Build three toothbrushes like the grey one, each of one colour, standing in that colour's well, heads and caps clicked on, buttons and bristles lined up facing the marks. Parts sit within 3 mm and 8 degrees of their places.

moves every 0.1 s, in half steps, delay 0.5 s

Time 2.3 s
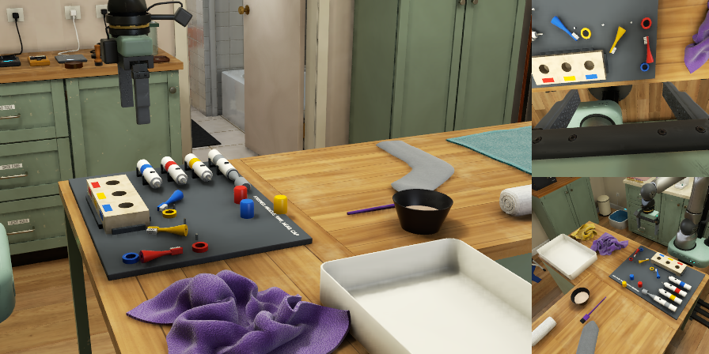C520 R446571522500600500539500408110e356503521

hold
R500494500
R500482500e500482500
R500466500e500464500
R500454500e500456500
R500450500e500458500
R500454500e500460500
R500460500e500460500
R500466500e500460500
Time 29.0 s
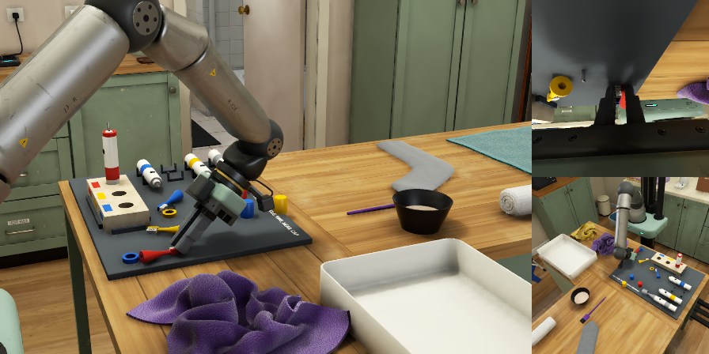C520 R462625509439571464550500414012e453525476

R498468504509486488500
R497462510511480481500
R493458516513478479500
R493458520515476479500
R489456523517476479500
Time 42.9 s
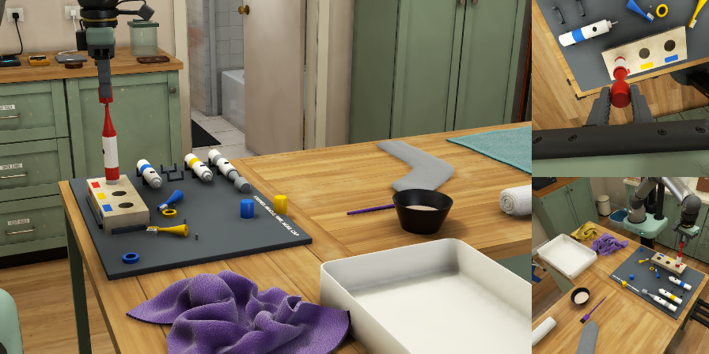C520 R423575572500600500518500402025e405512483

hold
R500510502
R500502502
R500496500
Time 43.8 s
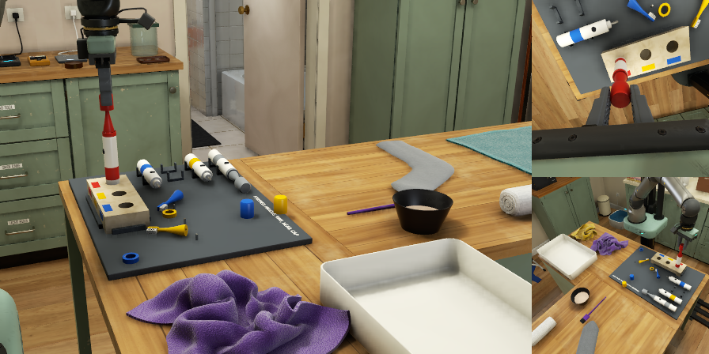C520 R423578572500600500519500402025e405512483

R500504500
R500504500
R500502500500500500515
hold
hold
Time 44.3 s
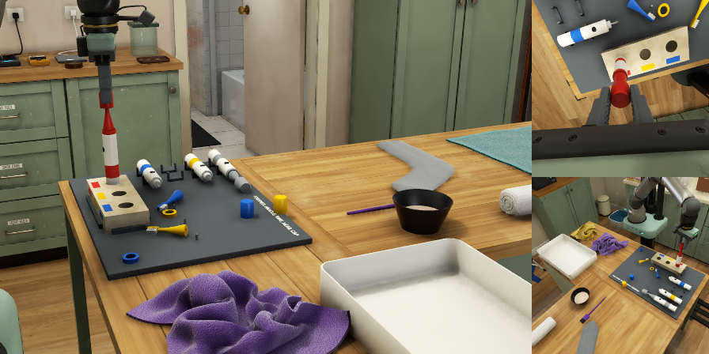C520 R423577572500600500518500402025e405512483

hold
R500498500
R500488500500502502500
R502476500500504504500
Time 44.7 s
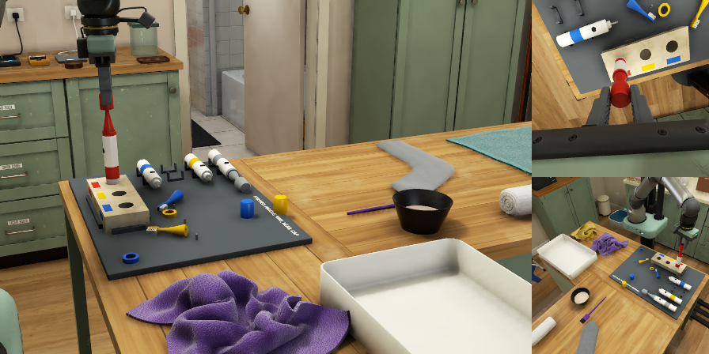C520 R423578572500600500518500402038e405512483

R506468502497512510500
R510468507497522516500
R521482513499528520500
R529494518501528522500
R537506522501528522500
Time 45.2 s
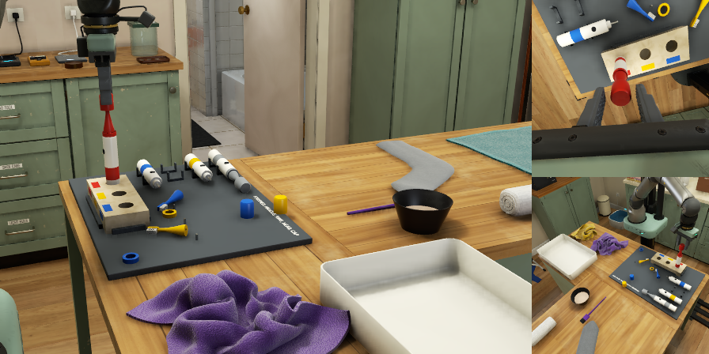C520 R423577572500600500518500402040e406512483

R539516522501528520500
R539524524503528520500
R539528524505530520500
R539532524507530520500
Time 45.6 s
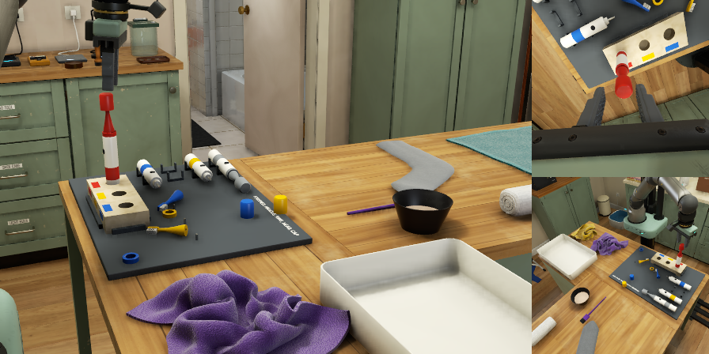C520 R425570573489599499503500400040e411515486

R539534524507528520500
R539536524509528521500
R539538526509528519500
R537538524509528517500
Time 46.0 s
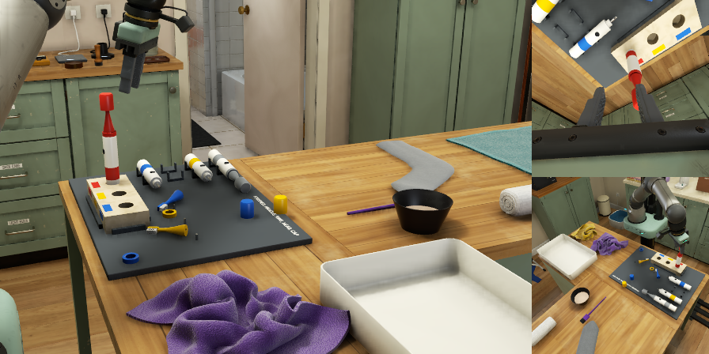C520 R434573578474596504482499402040e420522490

R537540524511528517500
R537540522513530517500
R537540524513530517500
R535542524515528517500
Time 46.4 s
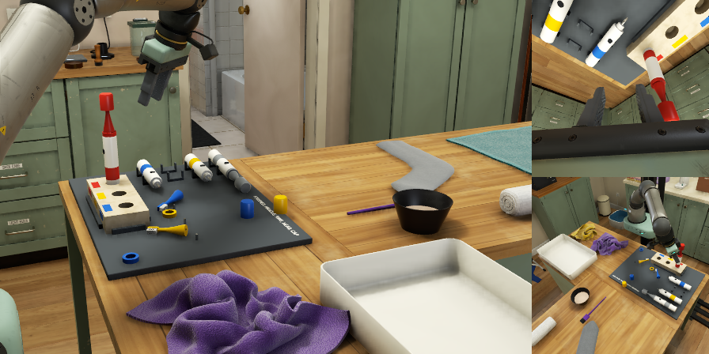C520 R442581584461591517460500408040e429526491

R535544522515528515500
R533544522515528513500
R531544522517528513500e518508495
R529546520517528513500
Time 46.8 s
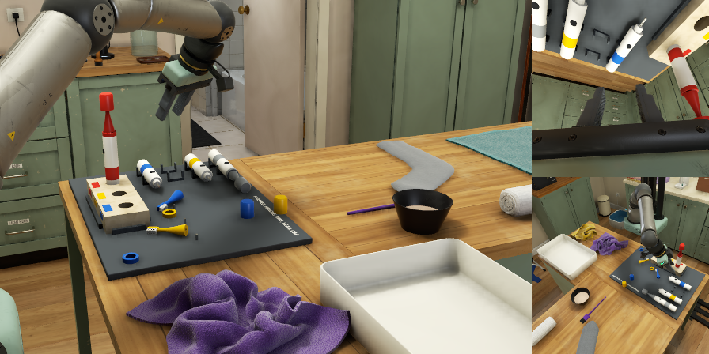C520 R451590589455583533441500419040e435529491

R527546516517530511500
R523546513518528509500
R517542511518526509500
R510532509514520507500
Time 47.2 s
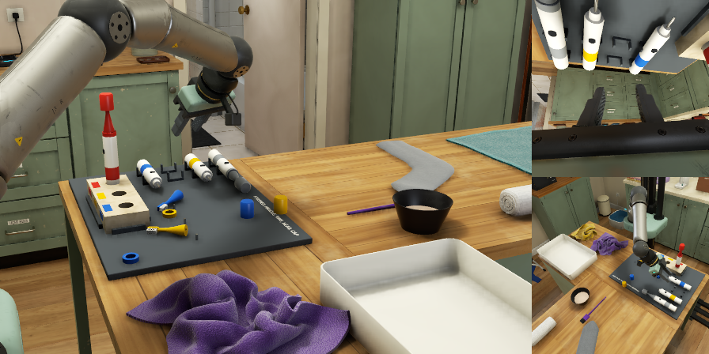C520 R458599595454573551425500434040e441531489

R504520504508512502500
hold
R500502500
hold
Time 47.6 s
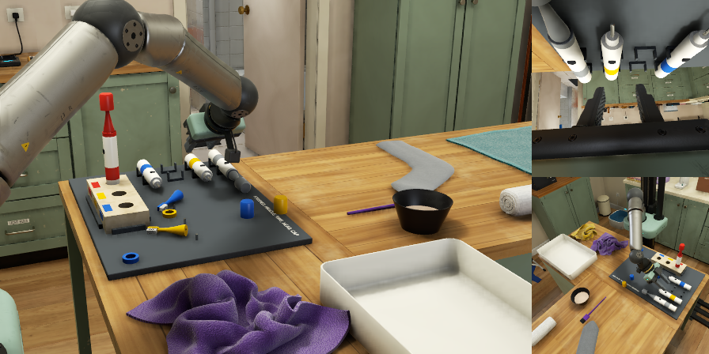C520 R464609598462561569412500452040e446533488

hold
R500510500
R500522500502502502500
R500534500
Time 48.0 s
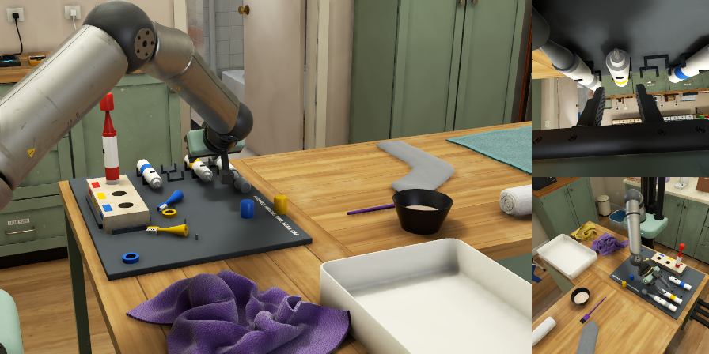C520 R465614600467555577408500461040e449534486

R500538500500500500500
R500532500
R500524500
R500512500
R500504500
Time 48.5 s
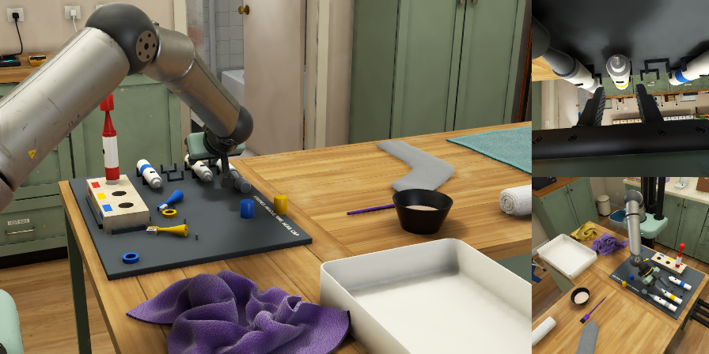C520 R465617600468554578408500462040e450535486

hold
R500500500500500500460
hold
hold
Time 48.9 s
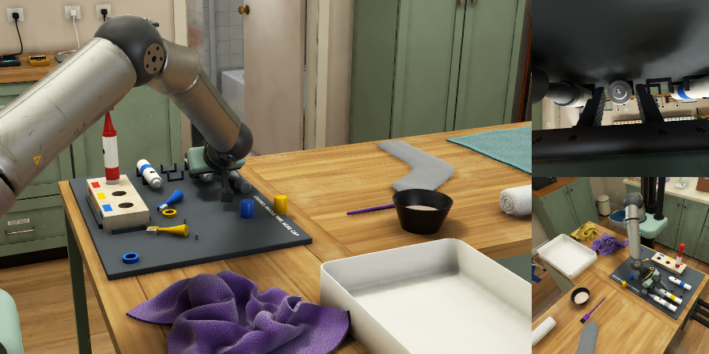C520 R465624600468554578408500462040e452539488

hold
hold
hold
R502484500
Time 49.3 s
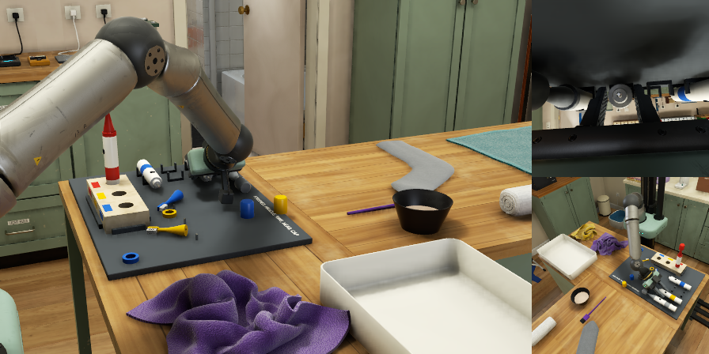C520 R465624600467554578408500461026e452540488

R502470500498498498500
R500460496492490496500
R497462490484482493500
R495464480481478489500
R496466474479474487500
R494468470479474487500
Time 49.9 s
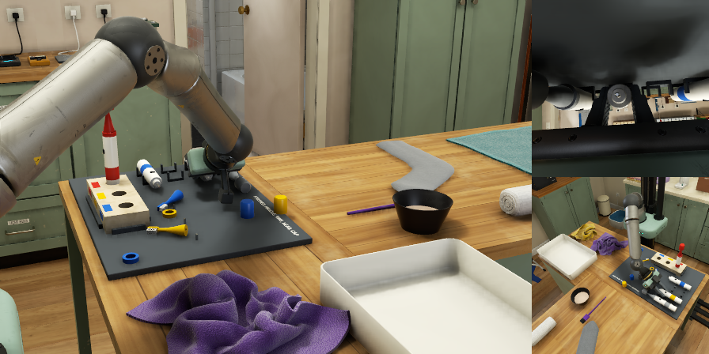C520 R465623600467554577408499461026e452539488

R492472465479474487500
R492470463481474485500
R492470463481474483500
R490472461481474483500
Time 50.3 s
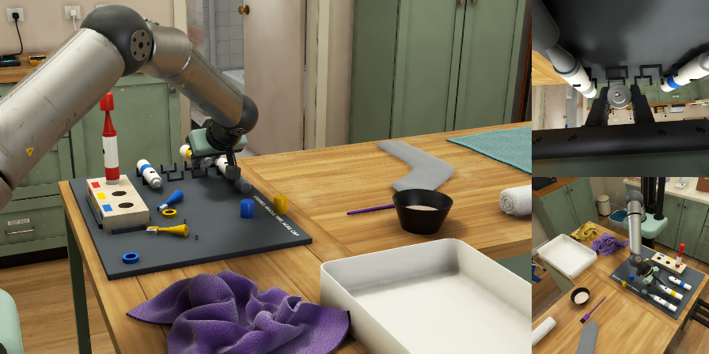C520 R465615597462564567413500451026e447535489

R488474459483474483500
R486474461483474481500
R486474461483474479500
R484476463485474479500
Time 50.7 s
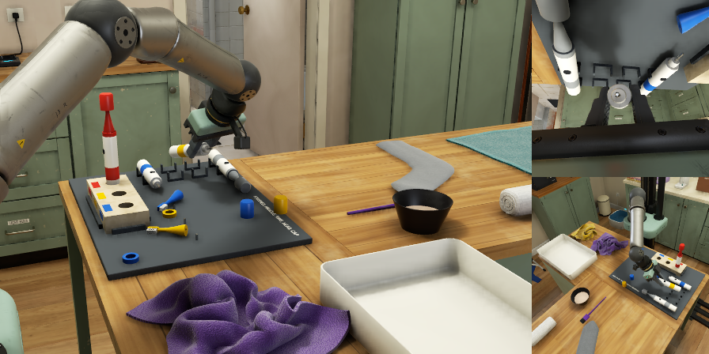C520 R463608590459577548425500434026e442532490

R482476461487474479500
R480476463489474479500
R478478465489474479500
R478478467489474477500
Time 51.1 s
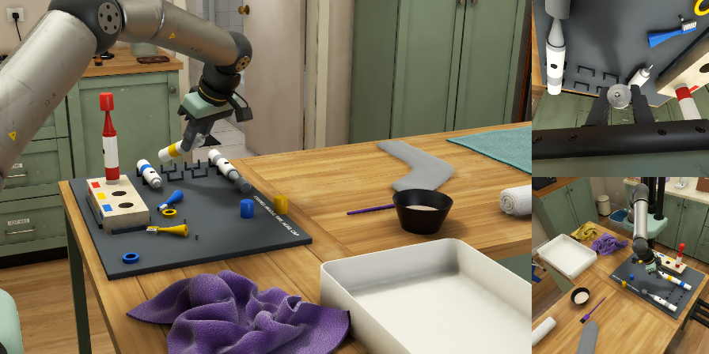C520 R461602581463588529439500421026e436528489

R476478469489476475500
R474480470491476475500
R474482472493474476500
R473482474495474476500
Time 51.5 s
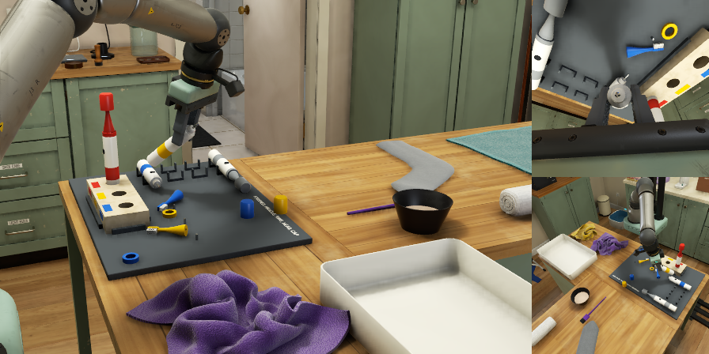C520 R457597572474596513456501410026e429522488

R469484476495474476500
R467486480497474476500
R467488484497474476500
R465490486499474476500
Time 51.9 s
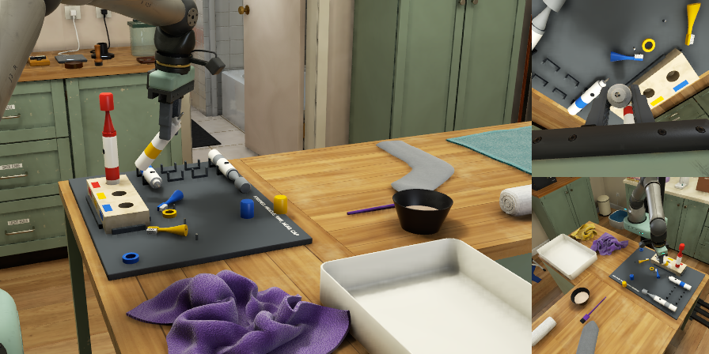C520 R452593565491600503475500403026e419514484

R465494488501474476500e452478471
R467496490503476474500e453480473
R464500496503476474500
R466506498503474476500
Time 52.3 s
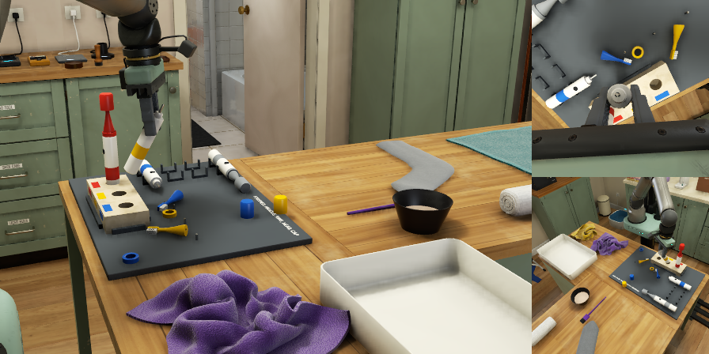C520 R446589560510600500495501400026e409507478

R470512500505474476500
R478518503507476476500
R484522503507478478500
R492518504507482484500
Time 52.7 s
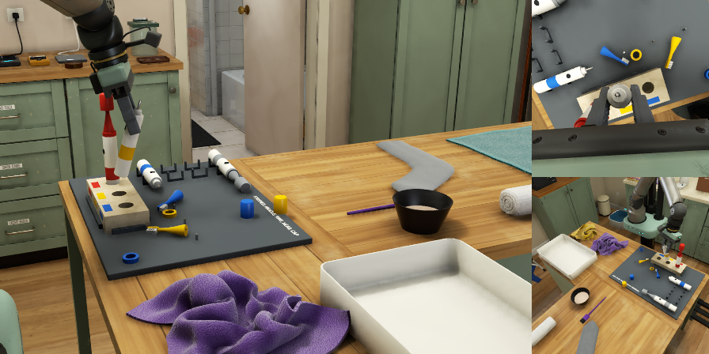C520 R438588557528596505515501401026e399502471

R496512502505488490500
R500506500
hold
R500500500500500500500
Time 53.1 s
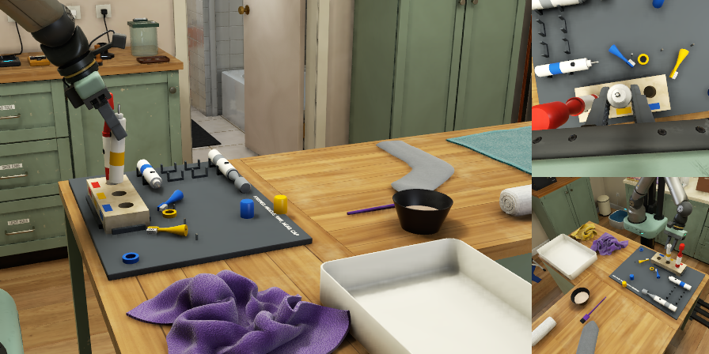C520 R432590557544589516534500406026e392500467

hold
hold
R500506502
R498512502500498500500
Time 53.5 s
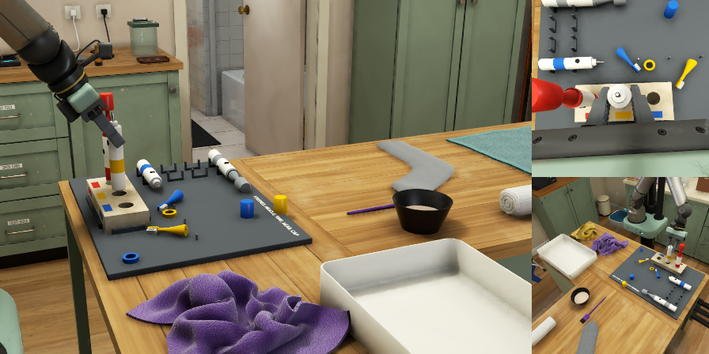C520 R430593557549584524543500410026e389500466

R498518500
R500520498
R500524500
R500526500
R500522500
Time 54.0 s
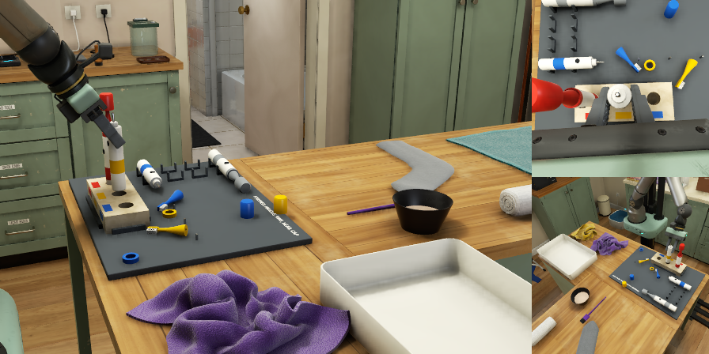C520 R430594558549584524543500410026e389500466

R500516500
hold
R500502500
hold
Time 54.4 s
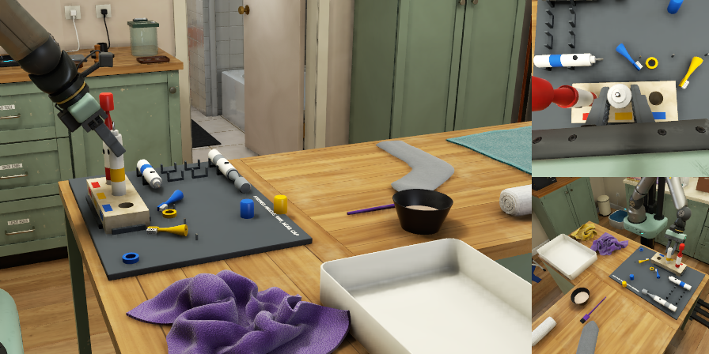C520 R430599558549584524544500410026e388501468

hold
R500500500500500500515
hold
hold
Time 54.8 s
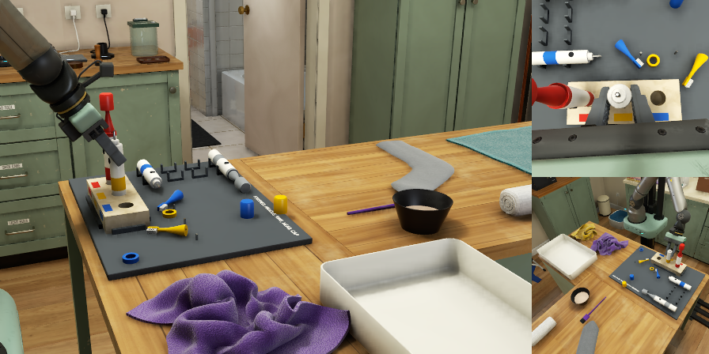C520 R430602558549584524544500410026e387503470

hold
R500492500
R500476500
R502460498500506502500
R504450496498514506500
